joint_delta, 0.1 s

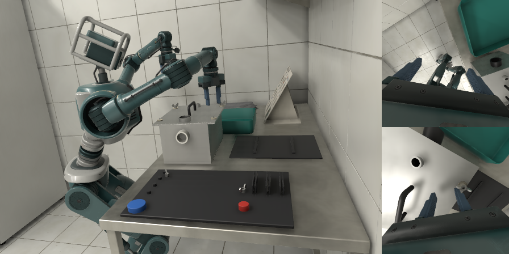R joints 114 13 -95 73 -68 97 -47, 494 -30 202, 0 0 -100, 95 30 0, 44. L joints 158 64 -119 106 -54 114 -108, 327 329 302, 0 0 -100, 49 -87 0, 110. Torso joints 267. Base. Camera 261 -1308 464, 9 96 -27, 99 -12 -10

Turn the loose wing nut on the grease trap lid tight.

R491463509466493503430499 B500500500
